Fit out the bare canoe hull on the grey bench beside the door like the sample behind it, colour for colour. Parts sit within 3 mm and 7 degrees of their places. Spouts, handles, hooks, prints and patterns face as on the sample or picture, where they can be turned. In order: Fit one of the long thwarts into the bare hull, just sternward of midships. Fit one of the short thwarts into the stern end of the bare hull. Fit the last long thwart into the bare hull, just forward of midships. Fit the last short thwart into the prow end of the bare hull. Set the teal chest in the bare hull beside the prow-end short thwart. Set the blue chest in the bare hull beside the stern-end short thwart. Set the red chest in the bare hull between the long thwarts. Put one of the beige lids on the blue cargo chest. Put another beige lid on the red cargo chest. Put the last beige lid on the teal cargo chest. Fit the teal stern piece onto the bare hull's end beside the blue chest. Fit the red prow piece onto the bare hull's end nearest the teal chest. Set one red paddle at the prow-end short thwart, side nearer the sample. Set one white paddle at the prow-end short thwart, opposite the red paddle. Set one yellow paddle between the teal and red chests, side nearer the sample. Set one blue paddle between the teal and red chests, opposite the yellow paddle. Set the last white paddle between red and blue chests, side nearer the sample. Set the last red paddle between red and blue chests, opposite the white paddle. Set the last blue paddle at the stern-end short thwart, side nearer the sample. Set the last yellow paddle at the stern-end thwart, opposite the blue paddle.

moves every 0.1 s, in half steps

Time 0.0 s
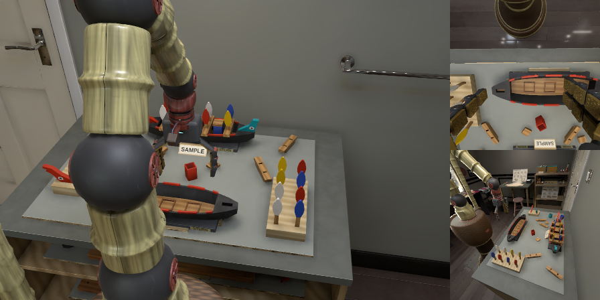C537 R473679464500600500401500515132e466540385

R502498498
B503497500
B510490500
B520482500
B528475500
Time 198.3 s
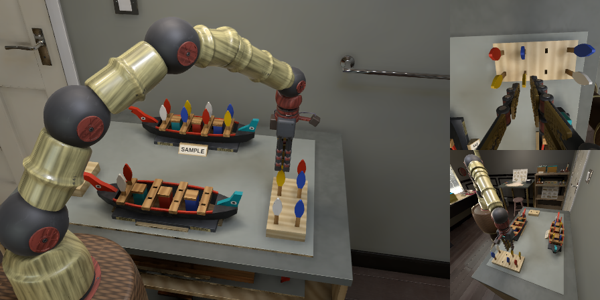C537 R544698499500600500481500402020e473579439

hold
hold
R494496498
hold
hold
R496496498
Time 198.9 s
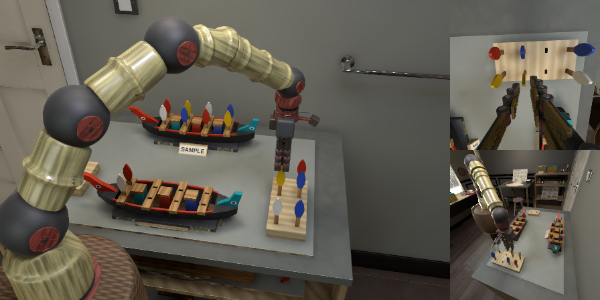C537 R543698499500600500481500402020e472579439

hold
hold
R498504498
R498516498
R496528498
R496536498
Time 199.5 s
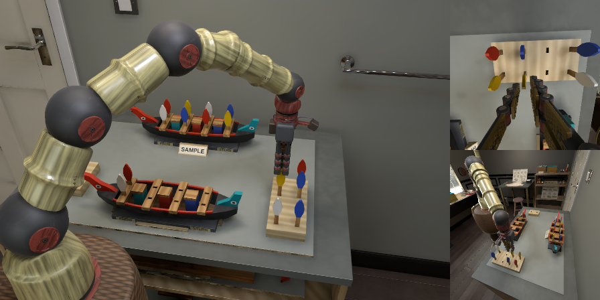C537 R543703499500600500481500402020e473581440

R498540498
R498538498
R498528498
R496520498
R496510498
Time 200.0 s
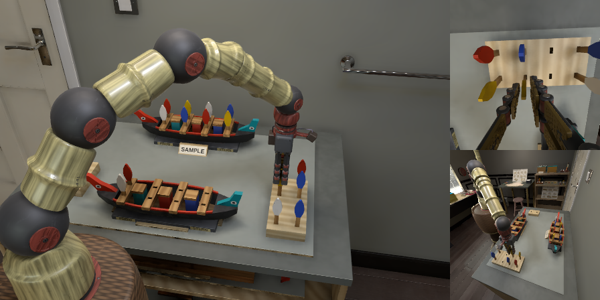C537 R543713499500600500481500402020e475585442

hold
hold
R498494498500500500480
hold
R498496498
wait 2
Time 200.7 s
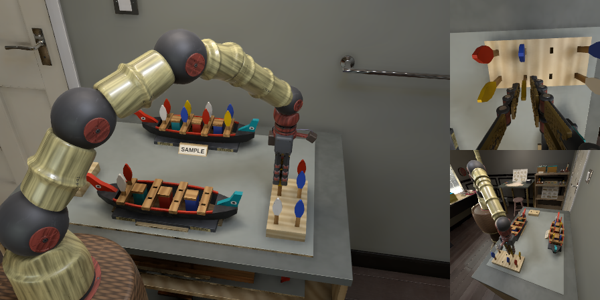C537 R543713499500600500481500402020e476586442

hold
hold
hold
hold
R498488498
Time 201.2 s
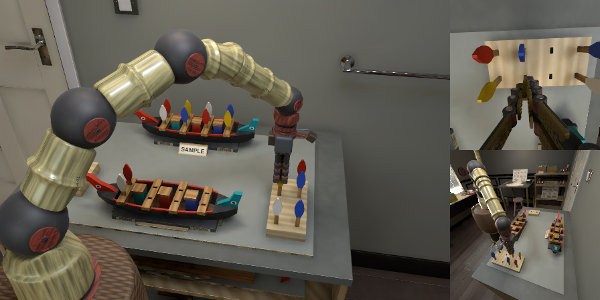C537 R543713499500600500481500402006e476586442

R498478498
R498468498
R496464498
R498458498
R498450498
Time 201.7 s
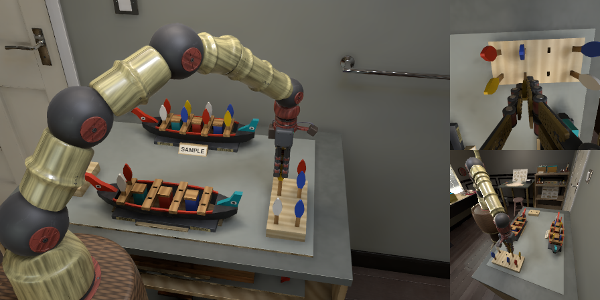C537 R543705499500600500481500402006e474582440

R498446498
R498450498
R498460498
R498470498
R498482498
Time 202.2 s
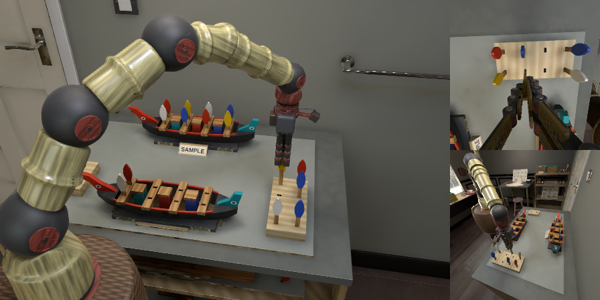C537 R543694499500600500481500402006e472577438

R498490498
hold
hold
R490476498
R480456499
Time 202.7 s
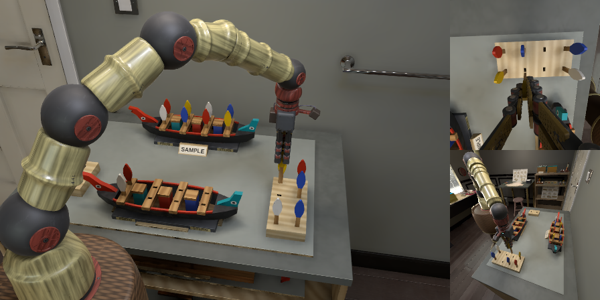C537 R543691499500600500481500402006e471576438

R456436497
R428432496
R408436499
R398448497
R394462498
